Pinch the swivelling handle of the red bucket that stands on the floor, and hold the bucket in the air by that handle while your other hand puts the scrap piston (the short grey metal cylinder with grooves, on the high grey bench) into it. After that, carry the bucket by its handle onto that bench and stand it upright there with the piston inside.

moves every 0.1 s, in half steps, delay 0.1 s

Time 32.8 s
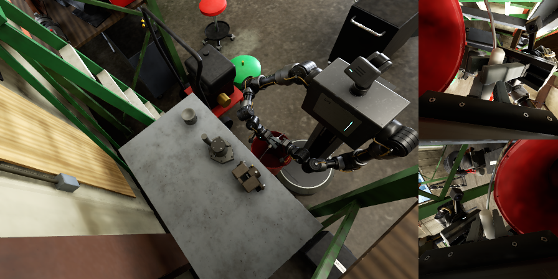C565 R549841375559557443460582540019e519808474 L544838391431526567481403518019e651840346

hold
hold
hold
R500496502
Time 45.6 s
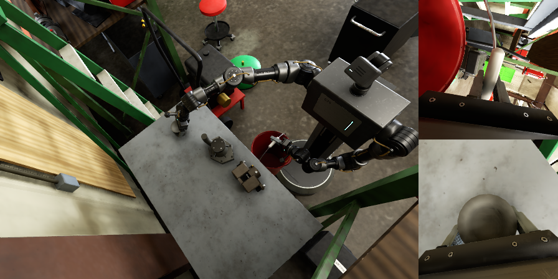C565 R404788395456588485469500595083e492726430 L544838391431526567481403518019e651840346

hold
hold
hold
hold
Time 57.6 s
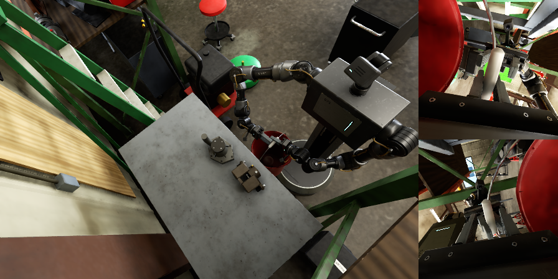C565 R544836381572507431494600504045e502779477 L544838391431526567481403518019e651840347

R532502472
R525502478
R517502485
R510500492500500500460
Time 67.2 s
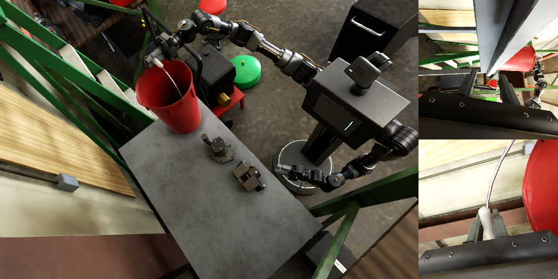C565 R410667414428501431501600500019e507704479 L542812335405491530516403519045e662841338

R499512496
hold
hold
R499512496
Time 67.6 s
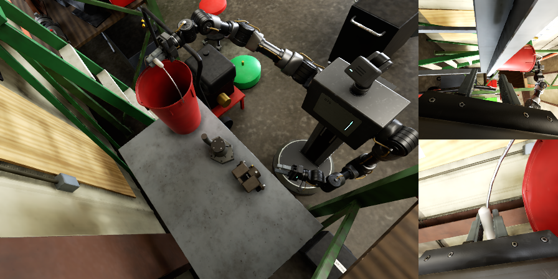C565 R410667414428501431501600500019e507704479 L543812335405491530516403519045e662841338

L498500498
L496502497
hold
L498502498
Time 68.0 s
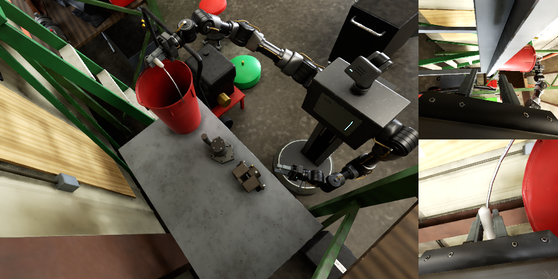C565 R410667414428501431501600500019e507704479 L542812335405491530516403519045e661841338

R497512495
hold
R497514495502500498511
hold
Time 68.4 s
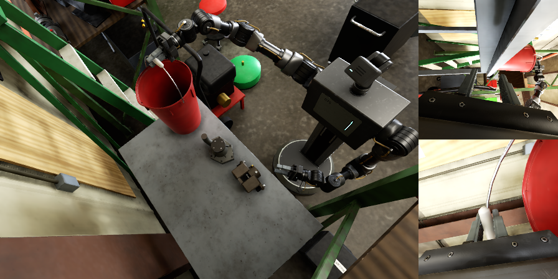C565 R410667414428500431501600500019e507704479 L542813335405490530516403519045e661841338

hold
hold
R502502500
R507504505502500498500 L502498500
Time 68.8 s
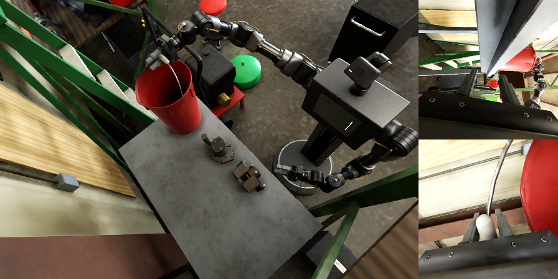C565 R409669413428502431501600501030e507705479 L542813335405491529515403519045e661841337

R510508510503500496500
R517516516505502495500
R522524523507502493500
R529534530510502492500
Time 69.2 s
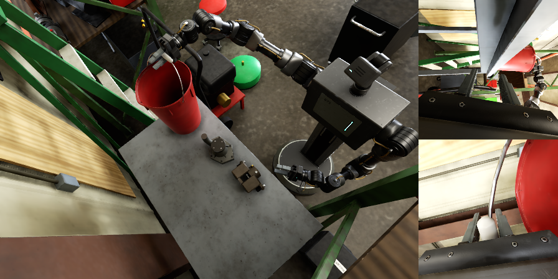C565 R412671416427505432504600504030e508706482 L542813335405491530515403519045e661841337

R536538535510500490500
R541538541511498488500
R547530544508496489500
R554520547505496493500
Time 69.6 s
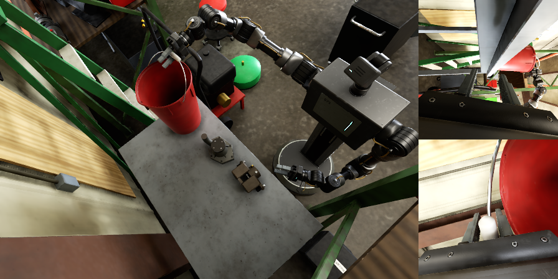C565 R419679423428515432511599510031e511709490 L542813335405491530515403519045e661841337

R559514552505494497500
R560508556500492500500
R560506556495490503500
R558502556490486508500
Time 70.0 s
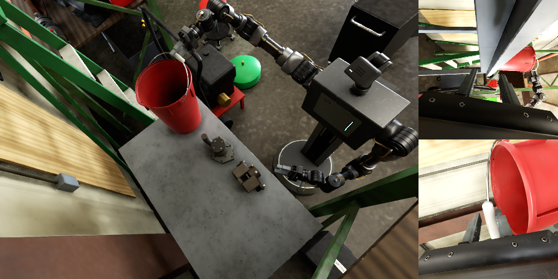C565 R431682434431516430512599512030e515715500 L542813335405491530516403519045e661841337

R557498554486484511500
R548494548485484513500
R539492538485486513500
R530494526488490510500
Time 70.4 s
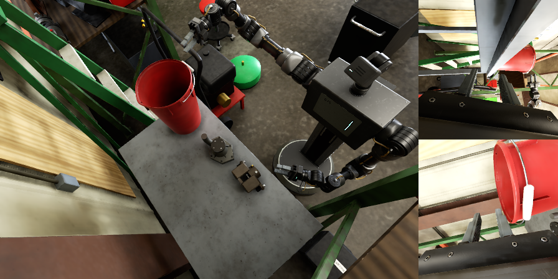C565 R443681446438502421501600501030e520730510 L542812335405491530515403519045e661841337

R519496516493494505500
R509496506495496503500
R504498501
hold
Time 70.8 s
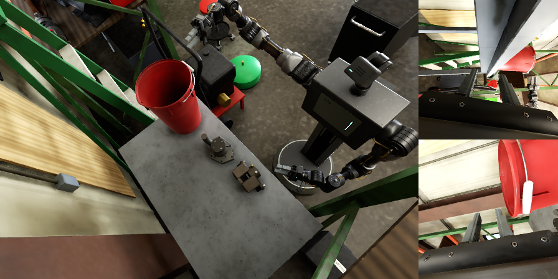C565 R446681448441497419498600497030e521734512 L542813335405491530515403519045e661841337

hold
hold
hold
hold
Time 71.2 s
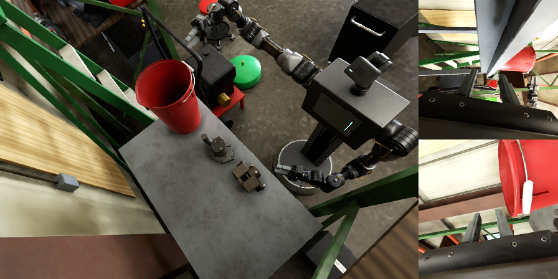C565 R446681448441497419498600497030e521734512 L542813335405491530515403519045e661841337

R498498498
hold
hold
hold
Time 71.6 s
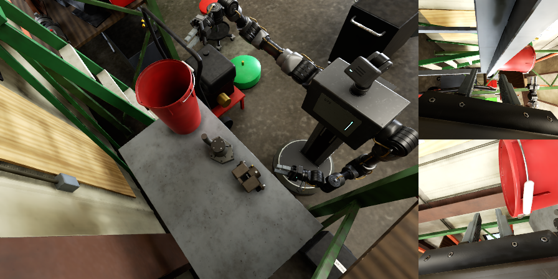C565 R446680448441497419498600497030e521734512 L542813335405491530515403519045e661841337

hold
hold
hold
hold
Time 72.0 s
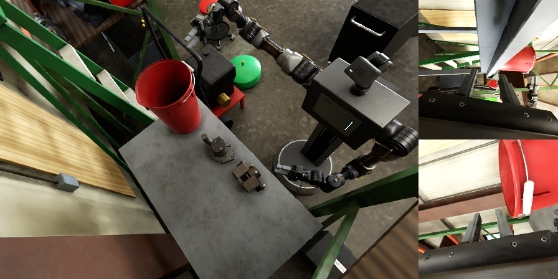C565 R446680448441497419498600497030e521734512 L542813335405491530515403519045e661841337

hold
hold
hold
hold
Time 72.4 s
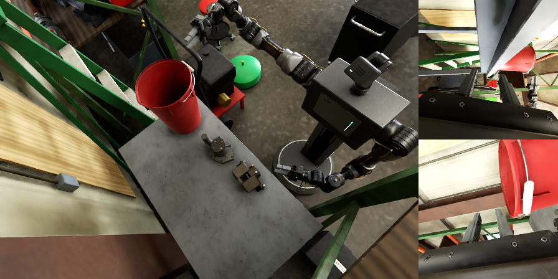C565 R446680448441497419498600497030e521734512 L542813335405491530515403519045e661841337

hold
hold
hold
hold
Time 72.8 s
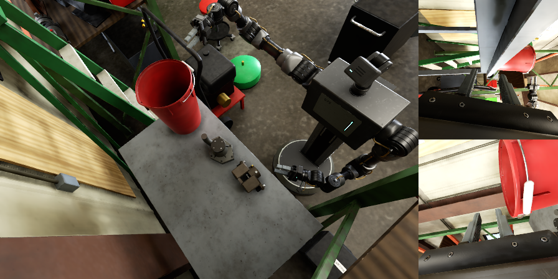C565 R446680448441497419498600497030e521734512 L542813335405491530515403519045e661841337

done
